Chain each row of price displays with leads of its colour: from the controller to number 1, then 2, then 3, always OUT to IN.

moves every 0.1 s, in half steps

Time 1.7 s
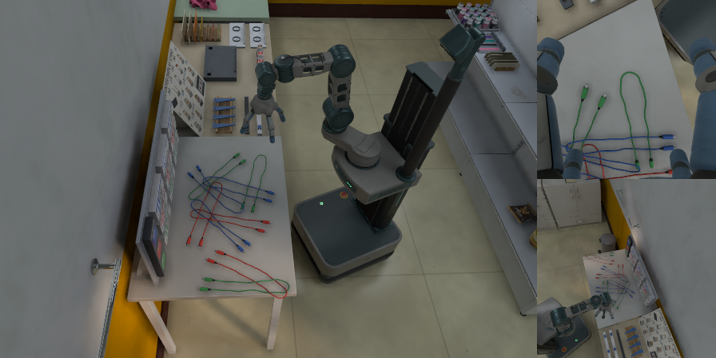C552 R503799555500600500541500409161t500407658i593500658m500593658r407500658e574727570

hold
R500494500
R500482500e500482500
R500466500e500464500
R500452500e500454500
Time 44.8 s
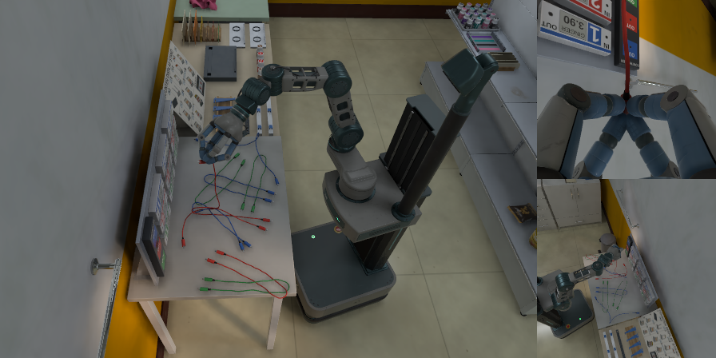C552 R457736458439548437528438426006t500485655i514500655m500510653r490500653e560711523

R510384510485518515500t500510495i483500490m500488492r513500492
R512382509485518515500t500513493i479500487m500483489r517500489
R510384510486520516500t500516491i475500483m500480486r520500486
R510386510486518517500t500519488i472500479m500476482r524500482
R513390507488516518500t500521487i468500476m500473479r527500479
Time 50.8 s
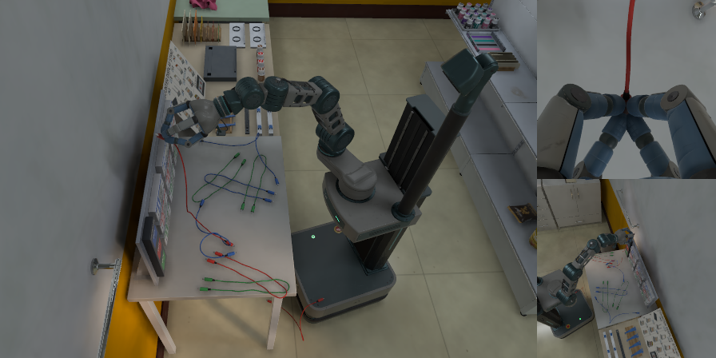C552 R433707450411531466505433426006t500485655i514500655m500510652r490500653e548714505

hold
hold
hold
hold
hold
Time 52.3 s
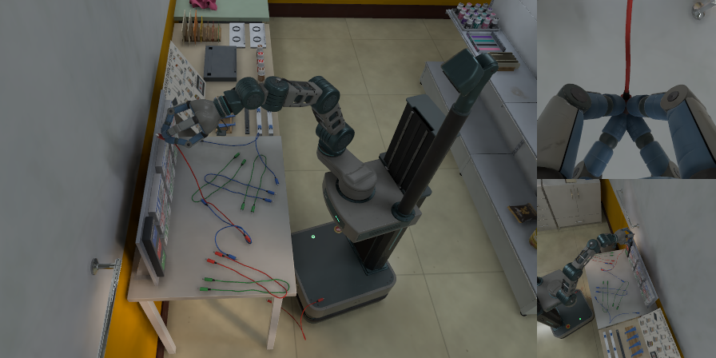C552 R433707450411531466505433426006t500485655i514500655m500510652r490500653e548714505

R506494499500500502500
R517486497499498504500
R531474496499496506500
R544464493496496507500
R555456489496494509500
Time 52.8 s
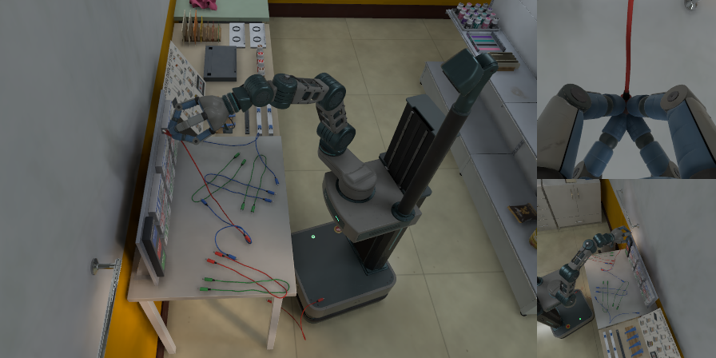C552 R439702449411527464509432427006t500485655i514500655m500510652r490500653e553712508

R564450489496494511500
R566446489496494511500
R563446491496494511500
R557448490496494511500
R553446489496494509500
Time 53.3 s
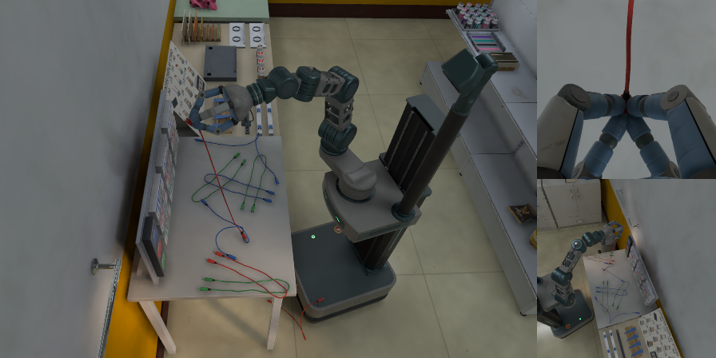C552 R456687446411515458521430431006t500485655i514500655m500510652r490500653e563709513

R552446488496494507500
R550446488494494507500
R549446490494496509500
R547448490496496509500
R541452490496496507500
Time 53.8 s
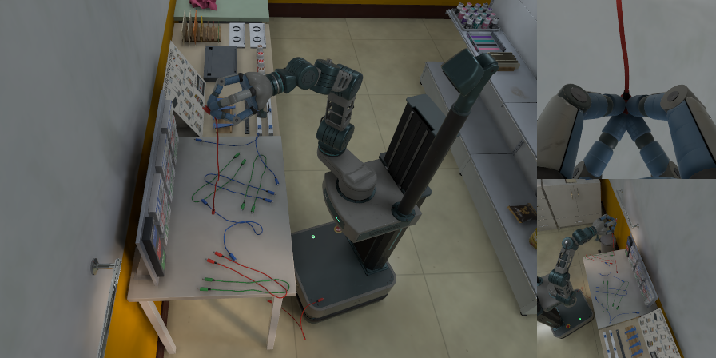C552 R469672443412507453529430435006t500485655i514500655m500510652r490500653e567708515

R537460491497496505500e506502493
R526472495497498503500
R517480497
R507490497500500502500
hold
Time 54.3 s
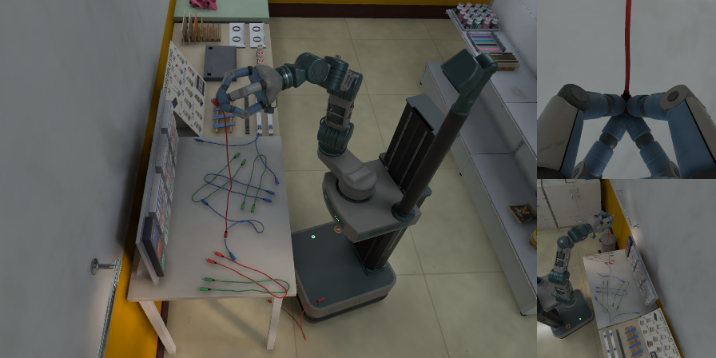C552 R474667442412504452532429437006t500485655i514500655m500510652r490500653e567708513

hold
hold
hold
hold
hold
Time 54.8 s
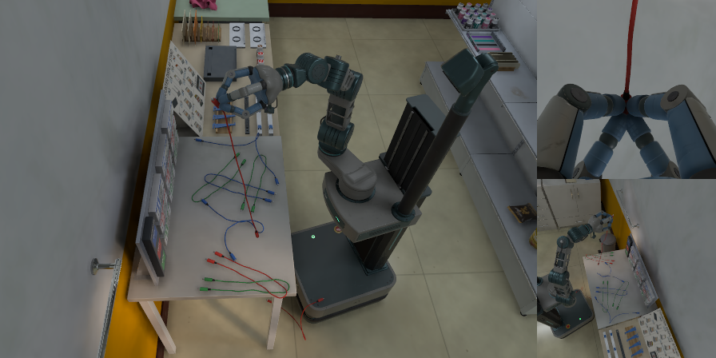C552 R474667442412504452532429437006t500485655i514500655m500510652r490500653e567708514

hold
hold
hold
hold
hold
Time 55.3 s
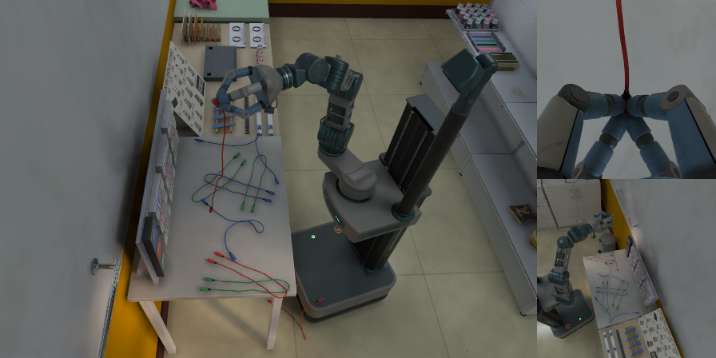C552 R474667442412504452532429437006t500485655i514500655m500510652r490500653e567708514

hold
hold
hold
hold
hold
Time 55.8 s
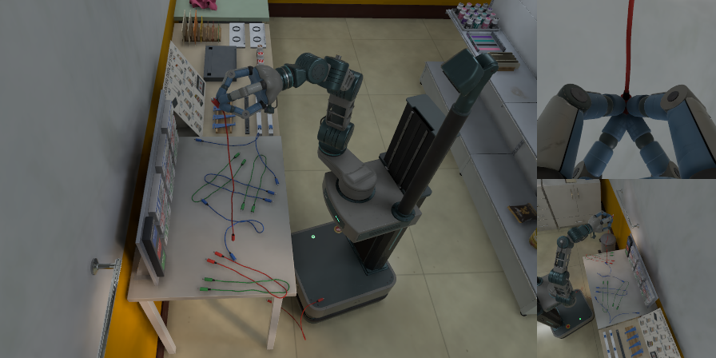C552 R474667442412504452532429437006t500485655i514500655m500510652r490500653e567708514

hold
hold
hold
hold
hold
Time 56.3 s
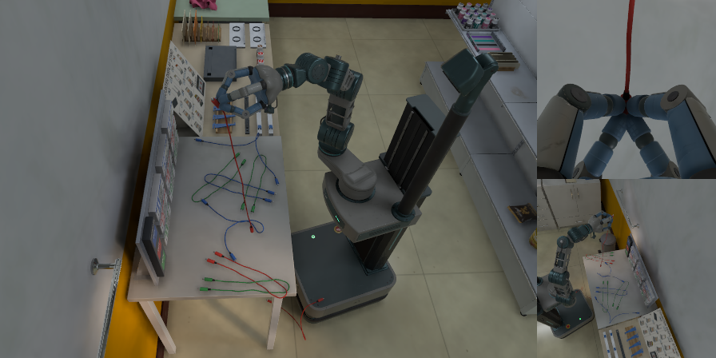C552 R474667442412504452532429437006t500485655i514500655m500510652r490500653e567708514

hold
hold
hold
hold
hold
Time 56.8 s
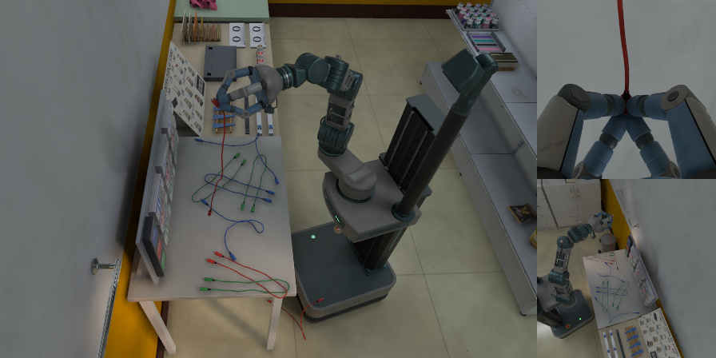C552 R474667442412504452532429437006t500485655i514500655m500510652r490500653e567708514

hold
hold
hold
hold
hold
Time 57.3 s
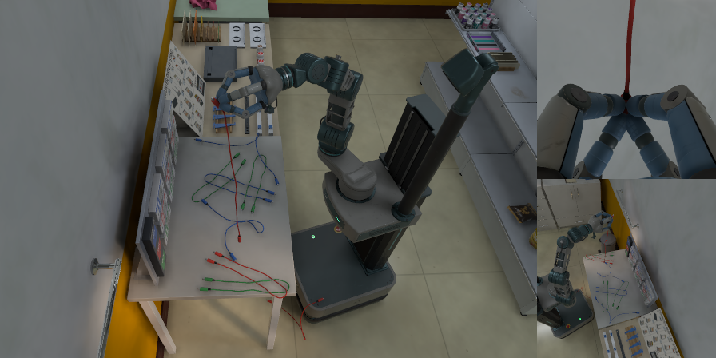C552 R474667442412504452532429437006t500485655i514500655m500510652r490500653e567708514

hold
hold
hold
hold
hold
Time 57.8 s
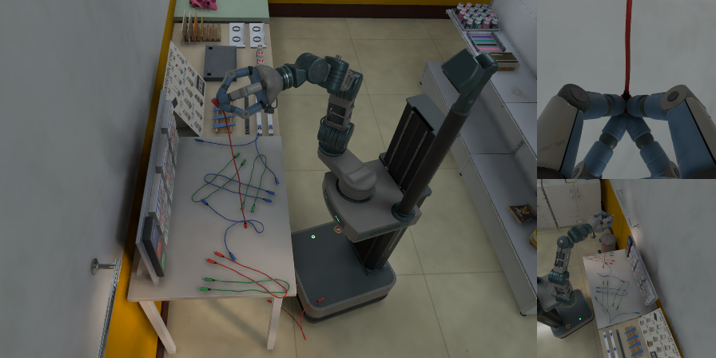C552 R474667442412504452532429437006t500485655i514500655m500510652r490500653e567708514

hold
hold
hold
hold
hold
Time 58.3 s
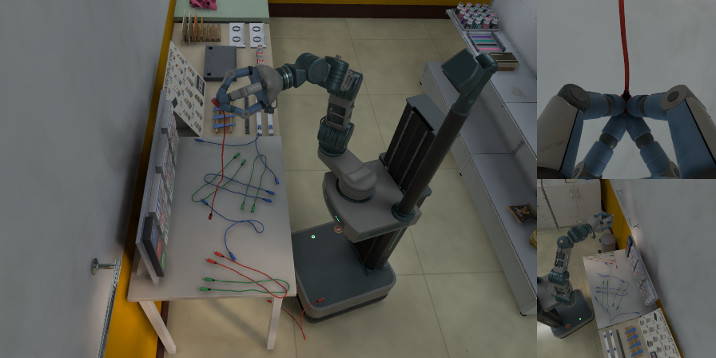C552 R474667442412504452532429437006t500485655i514500655m500510652r490500653e567708514

hold
hold
hold
hold
hold
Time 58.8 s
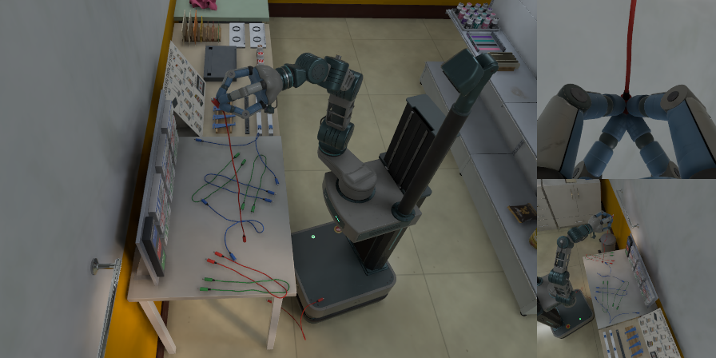C552 R474667442412504452532429437006t500485655i514500655m500510652r490500653e567708514

hold
hold
hold
hold
hold
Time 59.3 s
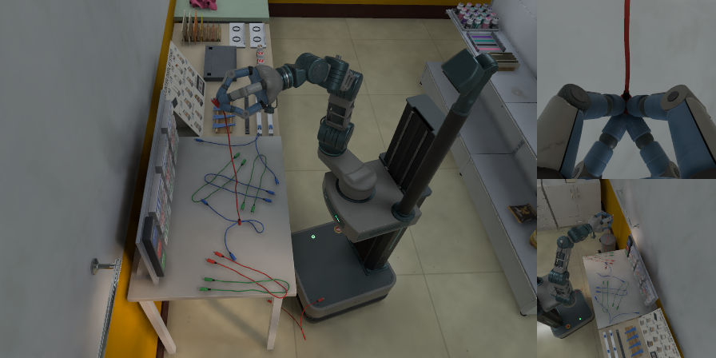C552 R474667442412504452532429437006t500485655i514500655m500510652r490500653e567708514

hold
hold
hold
hold
hold
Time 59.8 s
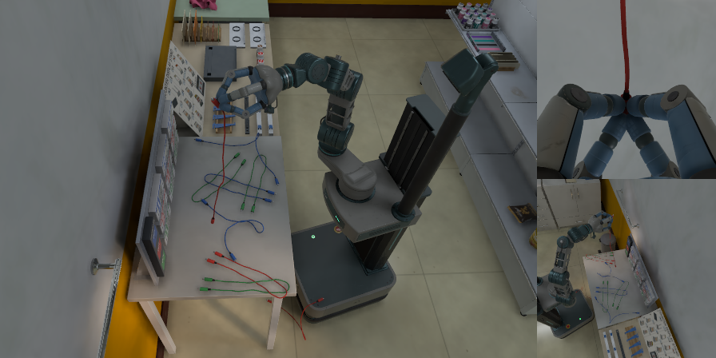C552 R474667442412504452532429437006t500485655i514500655m500510652r490500653e567708514

hold
hold
hold
hold
hold
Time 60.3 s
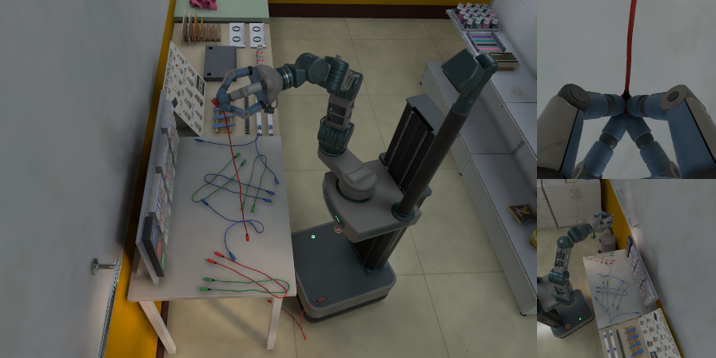C552 R474667442412504452532429437006t500485655i514500655m500510652r490500653e567708514

hold
hold
hold
hold
hold
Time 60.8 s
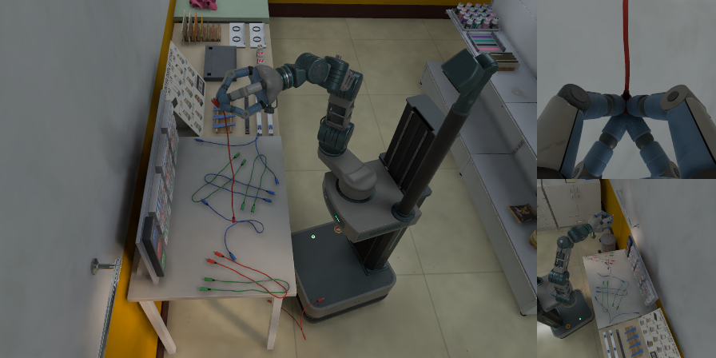C552 R474667442412504452532429437006t500485655i514500655m500510652r490500653e567708514

hold
hold
hold
hold
hold
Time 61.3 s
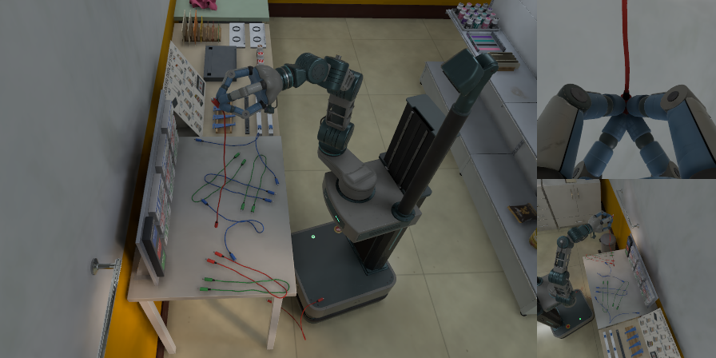C552 R474667442412504452532429437006t500485655i514500655m500510652r490500653e567708514

hold
hold
hold
hold
hold
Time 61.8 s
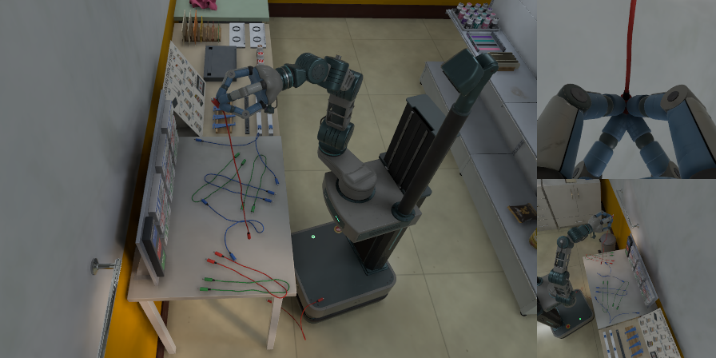C552 R474667442412504452532429437006t500485655i514500655m500510652r490500653e567708514

hold
hold
hold
hold
hold
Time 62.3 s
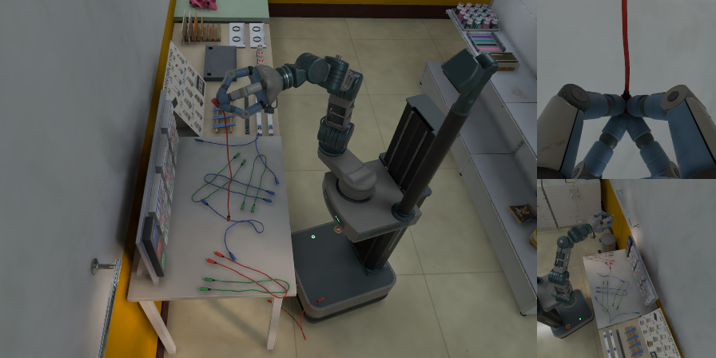C552 R474667442412504452532429437006t500485655i514500655m500510652r490500653e567708514

hold
hold
hold
hold
hold
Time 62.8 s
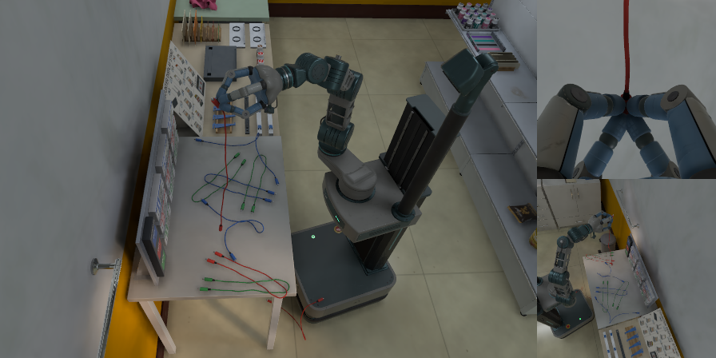C552 R474667442412504452532429437006t500485655i514500655m500510652r490500653e567708514

hold
hold
hold
hold
hold
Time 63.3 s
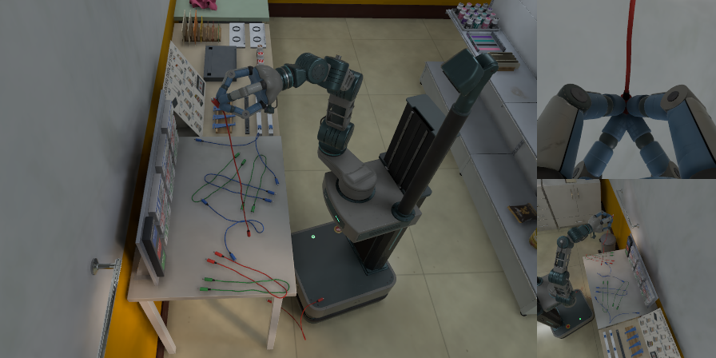C552 R474667442412504452532429437006t500485655i514500655m500510652r490500653e567708514

hold
hold
hold
hold
hold
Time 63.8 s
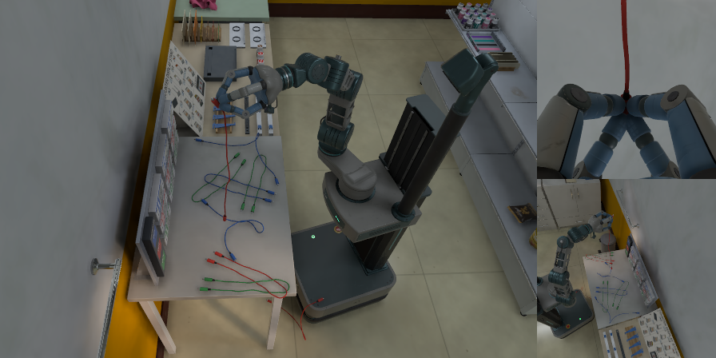C552 R474667442412504452532429437006t500485655i514500655m500510652r490500653e567708514

hold
hold
hold
hold
hold
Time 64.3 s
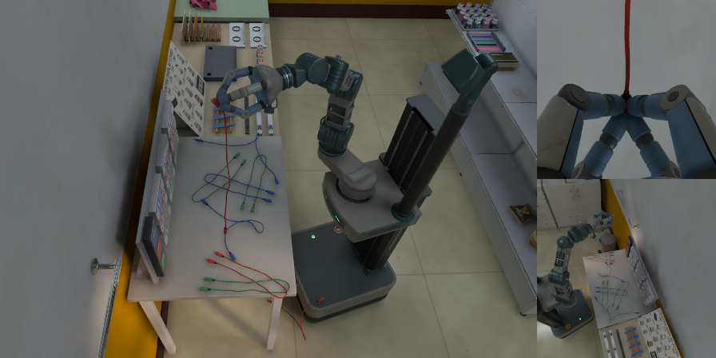C552 R474667442412504452532429437006t500485655i514500655m500510652r490500653e567708514

hold
hold
Rm500490494r509500494
Rm500491494
hold
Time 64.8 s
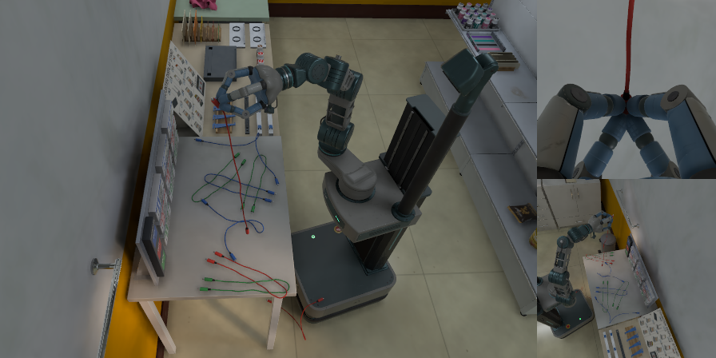C552 R474667442412504452532429437006t500485655i514500655m500510652r490500652e567708514

hold
Rm500492494r508500494
hold
hold
Rm500493495r507500495
